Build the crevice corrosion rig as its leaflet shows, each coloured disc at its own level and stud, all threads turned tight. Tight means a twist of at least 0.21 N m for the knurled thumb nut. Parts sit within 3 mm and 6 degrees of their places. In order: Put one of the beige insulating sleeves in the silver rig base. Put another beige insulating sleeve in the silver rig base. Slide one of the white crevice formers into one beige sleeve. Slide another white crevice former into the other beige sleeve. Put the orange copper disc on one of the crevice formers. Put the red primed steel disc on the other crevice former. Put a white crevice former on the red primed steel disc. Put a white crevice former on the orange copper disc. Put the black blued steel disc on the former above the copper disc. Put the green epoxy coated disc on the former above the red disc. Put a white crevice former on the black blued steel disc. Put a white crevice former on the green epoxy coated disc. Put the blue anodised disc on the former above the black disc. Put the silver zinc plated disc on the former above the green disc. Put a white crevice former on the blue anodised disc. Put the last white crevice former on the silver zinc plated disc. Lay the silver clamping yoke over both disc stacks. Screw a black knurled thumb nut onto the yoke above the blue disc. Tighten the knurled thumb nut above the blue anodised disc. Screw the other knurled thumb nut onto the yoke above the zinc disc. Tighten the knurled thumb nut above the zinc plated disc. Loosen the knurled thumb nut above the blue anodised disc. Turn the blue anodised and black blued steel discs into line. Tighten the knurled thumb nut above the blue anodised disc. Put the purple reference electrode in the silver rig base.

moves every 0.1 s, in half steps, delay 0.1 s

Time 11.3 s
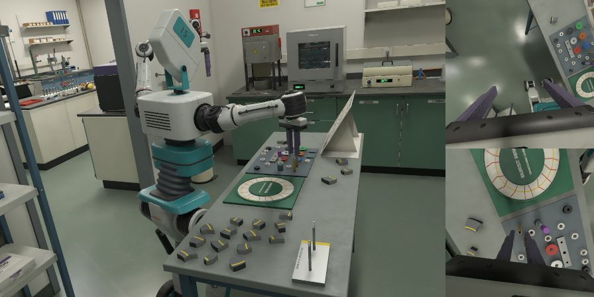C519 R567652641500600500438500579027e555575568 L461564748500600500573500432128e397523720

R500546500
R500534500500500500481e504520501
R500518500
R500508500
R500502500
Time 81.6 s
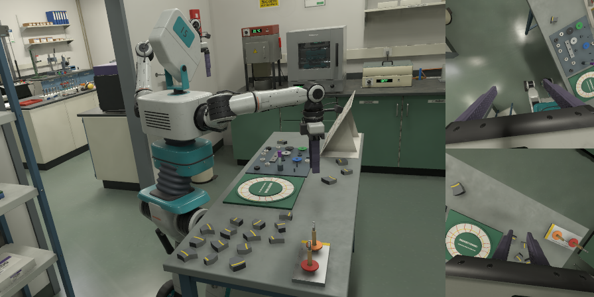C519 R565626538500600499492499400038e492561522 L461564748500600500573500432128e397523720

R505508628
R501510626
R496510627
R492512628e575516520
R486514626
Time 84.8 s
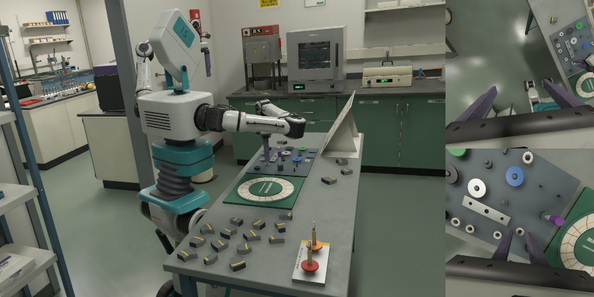C519 R538663668500600500492500400038e560604596 L461564748500600500573500432128e397523720

R500538500
R500538500500500500483
R498526499
R499510502
R500502500
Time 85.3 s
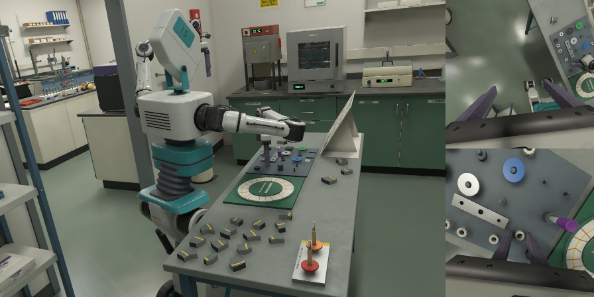C519 R538672668500600500492500400036e559608596 L461564748500600500573500432128e397523720

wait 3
R500500500500500500495
hold
hold
R500486500
R500466500
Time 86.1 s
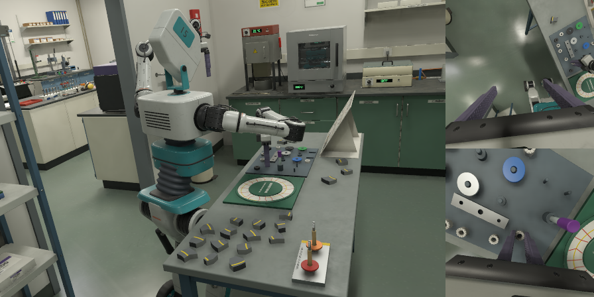C519 R538672667500600500492500400024e559608595 L461564748500600500573500432128e397523720

R500438500
R501418498
R508412490
R517418474
R534430440
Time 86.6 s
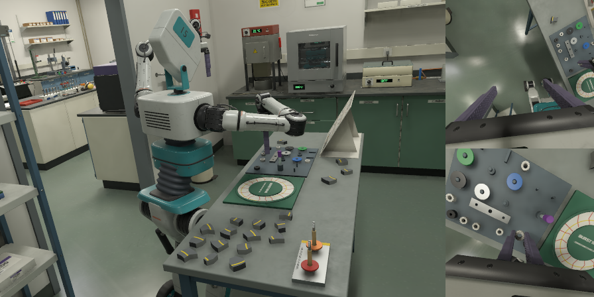C519 R539652666500600501492501400024e560601596 L461564748500600500573500432128e397523720

R550444411
R556458394
R558466386
R555474383
R549480381
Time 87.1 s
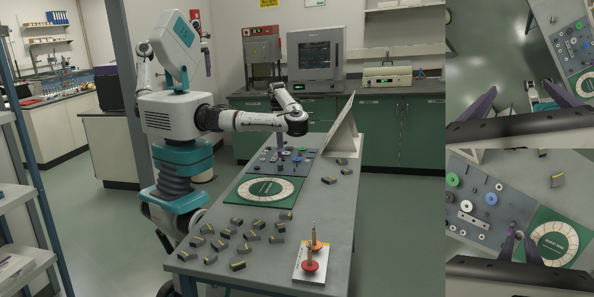C519 R553639639500600501492501400024e557593570 L461564748500600500573500432128e397523720

R545482380
R544484378
R540486376
R535490375e419478421
R529492373
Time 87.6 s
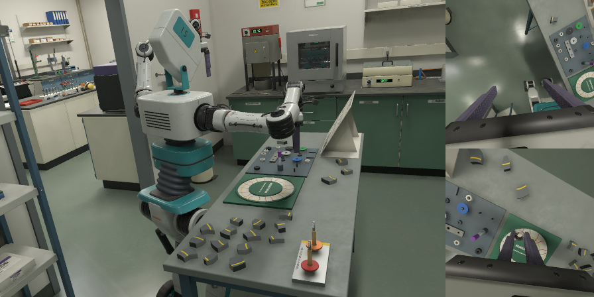C519 R565635605500600501492501400024e538584540 L461564748500600500573500432128e397523720

R525492371
R519494370
R513496370
R509496370e428496470
R504498371e430498475
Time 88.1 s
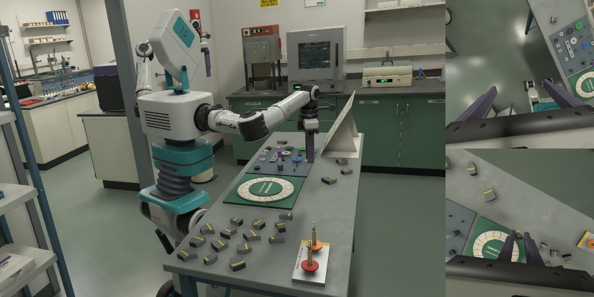C519 R570633569500600501492501400024e514579524 L461564748500600500573500432128e397523720

R499500369e432478482
R494500370e439474488
R488500370e446488491
R483502370e452498493
R477504370e464502495
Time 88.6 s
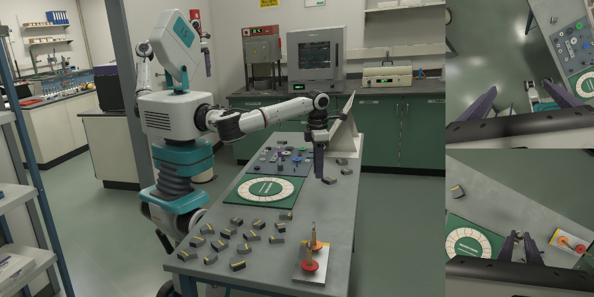C519 R567633529500600501492501400024e494576519 L461564748500600500573500432128e397523720

R473506371e468506496
R468508374e473502498
R465508375e482504498
R460508378e492506498
R458512379e494504500
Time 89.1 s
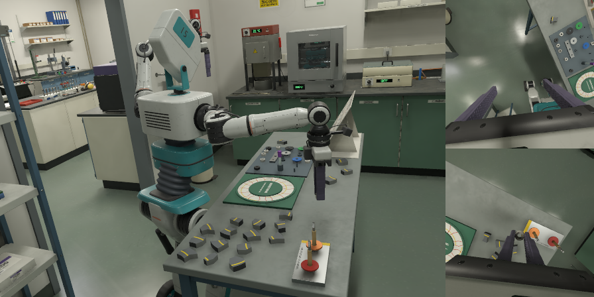C519 R558635494500600502492502400024e487578518 L461564748500600500573500432128e397523720

R452516381e507504498
R453516388e515504501
R456518402e521510501
R463518419
R476522444
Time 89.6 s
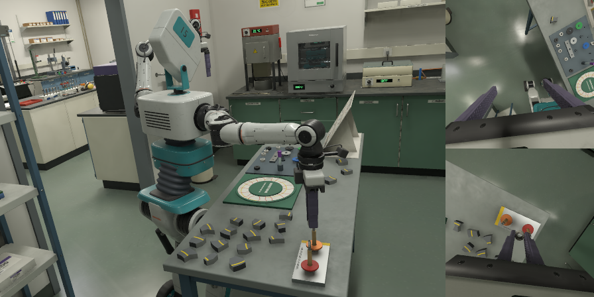C519 R545640466501600502492502400024e492580518 L461564748500600500573500432128e397522720

R486520466
R495512484
R499506496497500501500
hold
hold
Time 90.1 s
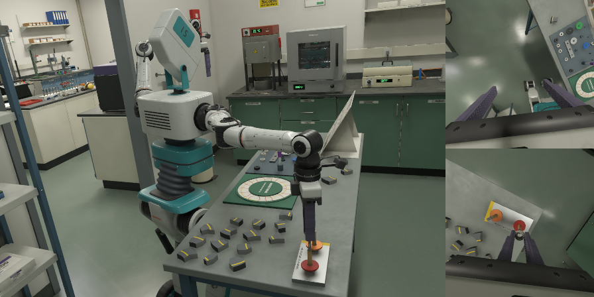C519 R542643461500600500492500400024e494581518 L461564748500600500573500432128e397522720

hold
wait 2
R500508500
R500520500
R500532500
R500542500
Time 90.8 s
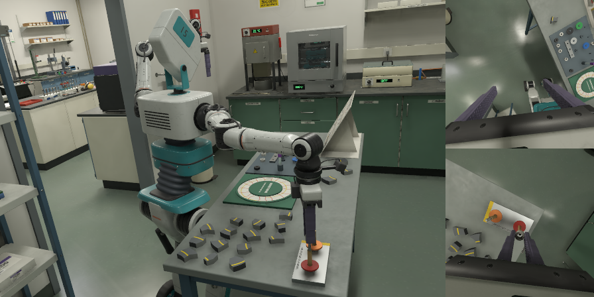C519 R543646461500600500492500400024e494582518 L461564748500600500573500432128e397522720

R500556500
R500566500
R500562500
R500552500
R500532500
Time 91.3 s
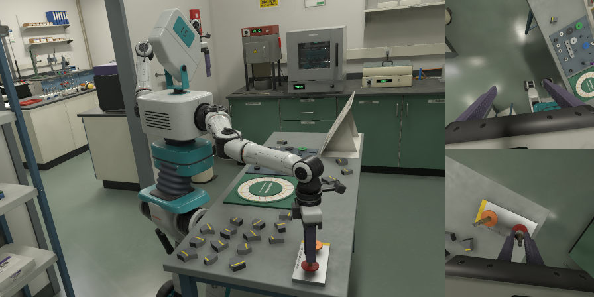C519 R542663461500600500492500400024e494591518 L461564748500600500573500432128e397522720

R500516500
hold
hold
R500500500
hold
R500500500500500500513
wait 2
